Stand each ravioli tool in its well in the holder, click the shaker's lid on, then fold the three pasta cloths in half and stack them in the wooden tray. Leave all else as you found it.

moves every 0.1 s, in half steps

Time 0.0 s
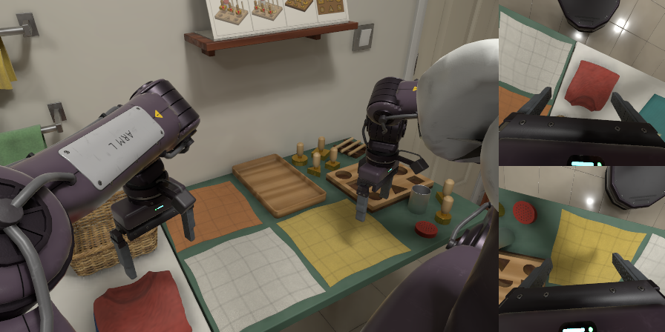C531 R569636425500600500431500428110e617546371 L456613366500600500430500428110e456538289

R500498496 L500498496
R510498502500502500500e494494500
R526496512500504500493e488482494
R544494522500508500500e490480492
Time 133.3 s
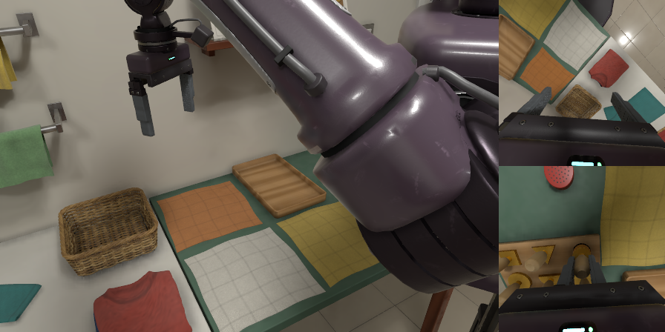C531 R586646466500600500411500454024e611504460 L460565403500600500455500411110e482490330

R502508498
R502508498
R500506498
R500506496
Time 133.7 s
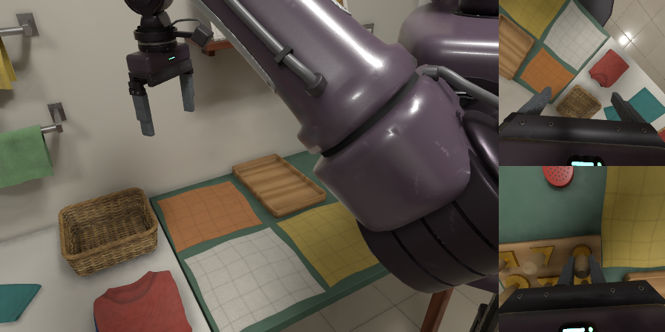C531 R586648466500600500411500454024e611507461 L460565403500600500455500411110e482490330

R502508496
R502508498
R502506498
R500506496
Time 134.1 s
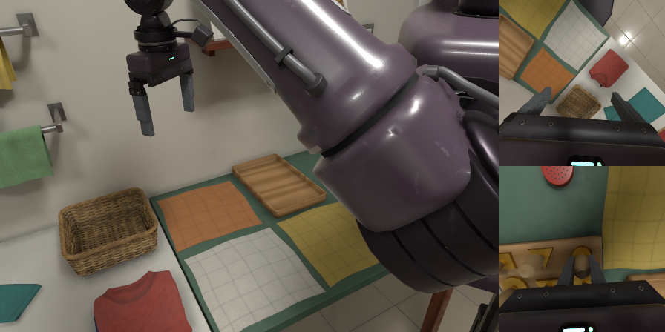C531 R586650466500600500411500454024e611509462 L460565403500600500455500411110e482490330

R500508496
R500508498
R502498498
hold
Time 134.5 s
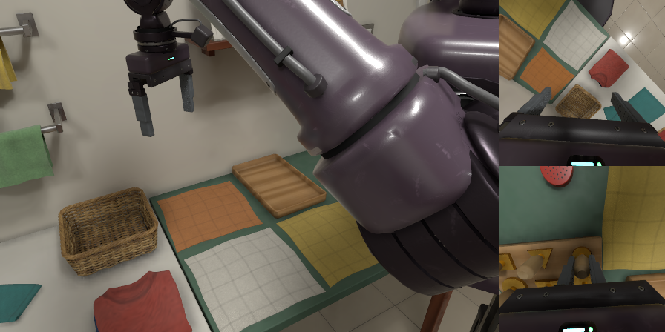C531 R586650466500600500411500454024e611509463 L460565403500600500455500411110e482490330

hold
hold
hold
hold
R500498498500500500520
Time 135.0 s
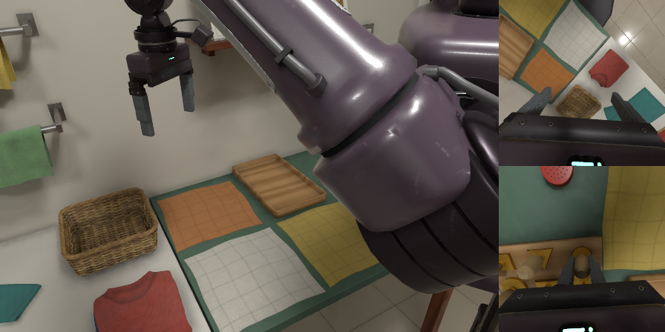C531 R586651466500600500411500454024e611509463 L460565403500600500455500411110e482490330

hold
hold
hold
hold
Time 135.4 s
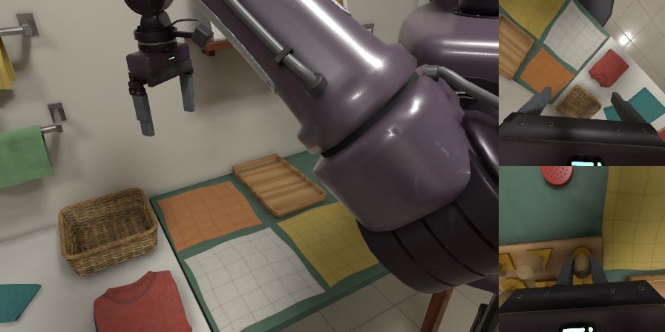C531 R586651466500600500411500454035e611509463 L460565403500600500455500411110e482490330

hold
hold
hold
R502482498
R502464496
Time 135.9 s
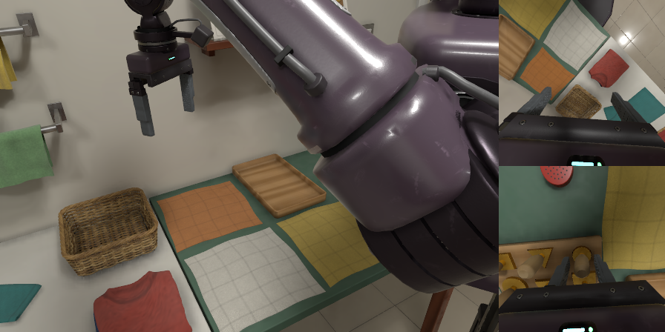C531 R586649466500600500411500454044e611508462 L460565403500600500455500411110e482490330

R506446490500496500503
R514440482500492500509
R530460464500486500500
R544488446500480500514
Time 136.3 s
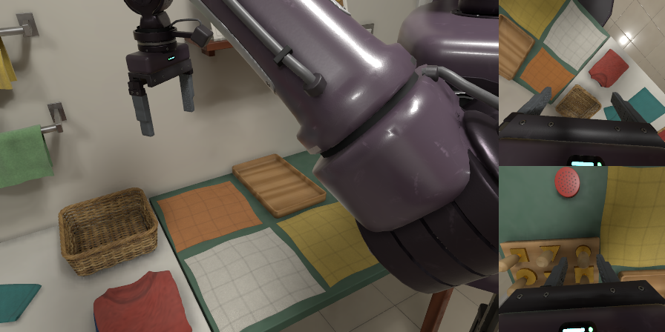C531 R590639462500600500414500448053e610496456 L460565403500600500455500411110e482490330

R550506442500476500500
R550514440500476500505
R546522440500478500500
R542528440500478500504
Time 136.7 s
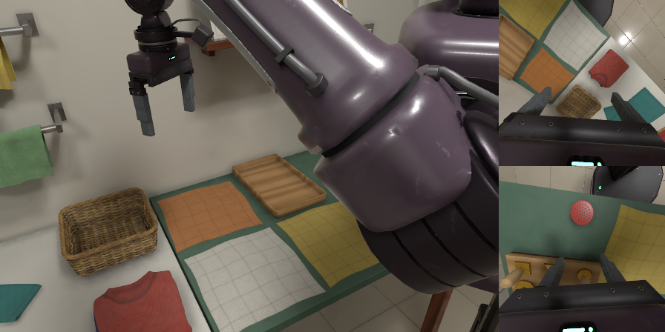C531 R600642449500600500425500434065e610497456 L460565403500600500455500411110e482490330

R540532440500478500500
R540534442500480500504
R538540446500482500500
R532544452502484500500
